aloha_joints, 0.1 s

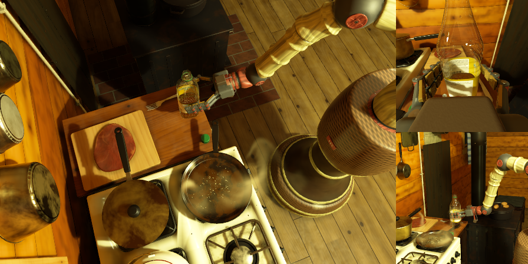R joints 35 25 52 82 -33 -58 12, 716 -328 86, 96 -12 -25, -12 -99 0, 100. Torso joints 303. Camera 861 211 1081, -13 -36 -92, -94 34 0
[0.614, 0.439, 0.908, 1.431, -0.571, -1.005, 0.201, 0.76, 0.303]

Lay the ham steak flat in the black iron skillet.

[0.614, 0.438, 0.908, 1.432, -0.571, -1.006, 0.201, 0.76, 0.303]
